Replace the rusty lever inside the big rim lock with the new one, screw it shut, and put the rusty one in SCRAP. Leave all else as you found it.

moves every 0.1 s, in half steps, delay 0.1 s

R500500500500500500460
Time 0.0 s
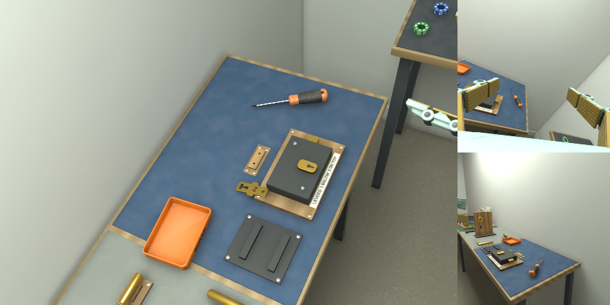C555 R570666411426518565555461574176e640534340

R498502501501500497460
R494504506503502493460
R487508513506506484460
R479514519510508472460
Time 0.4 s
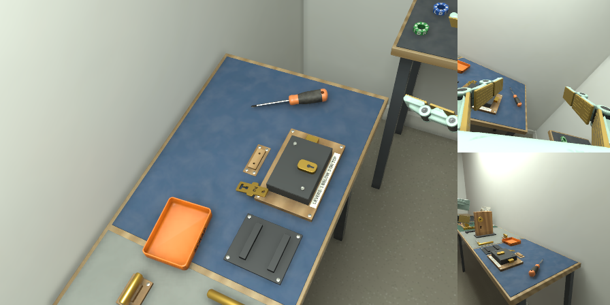C555 R569667412428520566554457572148e639533339

R472518523510510465460
R471522529510512460460
R468526531506512458460
R468526531503512457460
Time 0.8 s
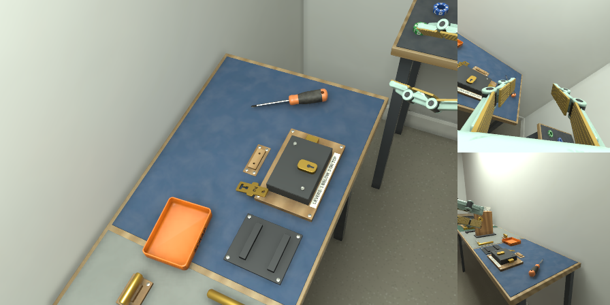C555 R563671418438532572545439565090e632530330

R464528533500512460462
R461532535494512458500
R457538540488510460500
R453542541482508462500
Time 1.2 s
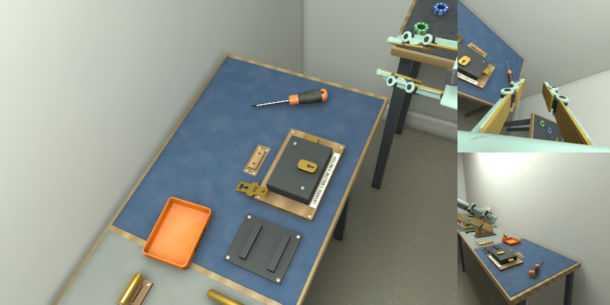C555 R555678426454549574531430565052e625530324

R451548542476506468500
R450550540470502477500
R453552541467500483500
R454556542464496493500
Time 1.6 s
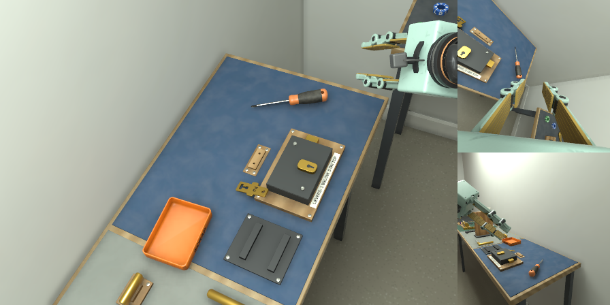C555 R546688435467569564520439577052e619535327

R450556540462492501500
R459554539464490504500
R459550536468490506500
R452548536469488511500
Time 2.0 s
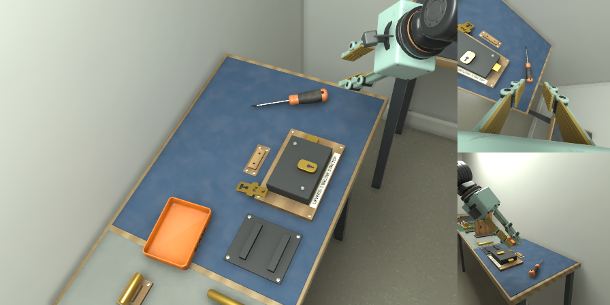C555 R538701442463582543516460590052e617545341

R449550539467486515500
R452556539468482521500
R456558539472482526500
R459556536476482533500
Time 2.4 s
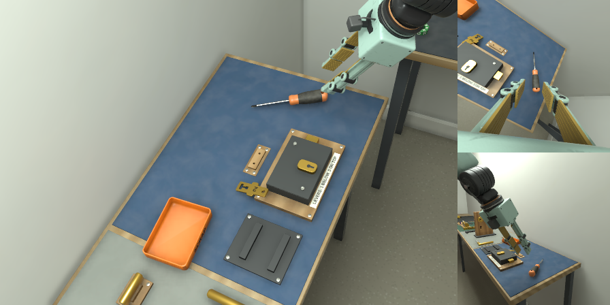C555 R528712450451585520510483598052e616561359

R461554535480482535500
R464554533483484540500
R466554532486486540500
R468554531490488543500
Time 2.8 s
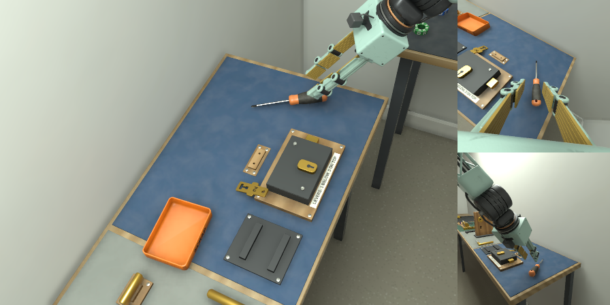C555 R521723456432573503501497600052e618581377

R469550530493490543500
R481534522496494534500
R493516512
R500502500
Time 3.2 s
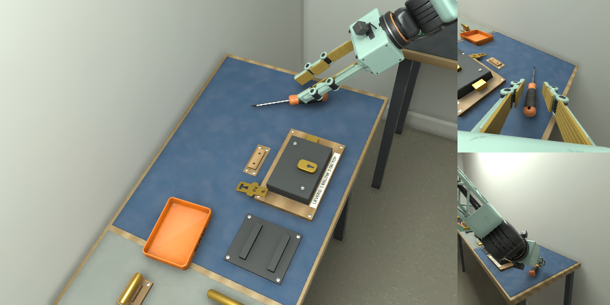C555 R517730460419558496495501600052e620598388

R500508500
R500512500
R500510500
hold
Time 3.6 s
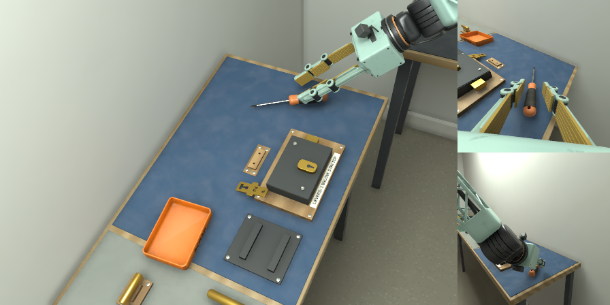C555 R517732460418558497496500600052e620599388

hold
hold
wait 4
R504504499
R511508498
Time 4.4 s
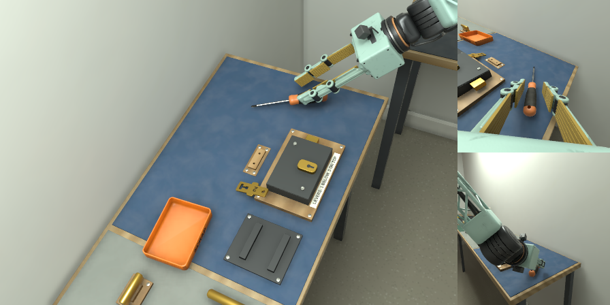C555 R517732460418558497496500600052e620599388

R518514498500498500500
R521518498
R519520500
R513520498
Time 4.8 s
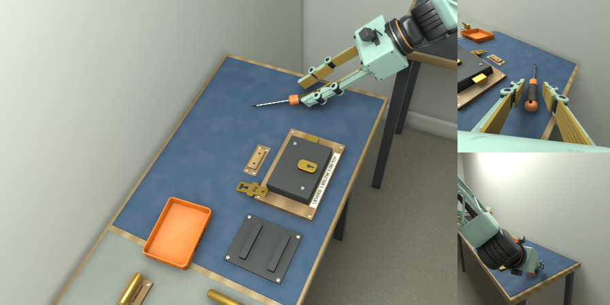C555 R520735460418558496495500600052e622600390

R506514498
R502510499
hold
R500500500500500500460
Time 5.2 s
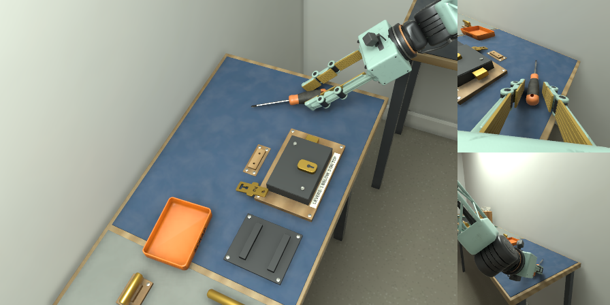C555 R521738460418557496495500600052e622602391

R500500500500500500460
R500500500500500500460
R500500500500500500460
R500500500500500500467
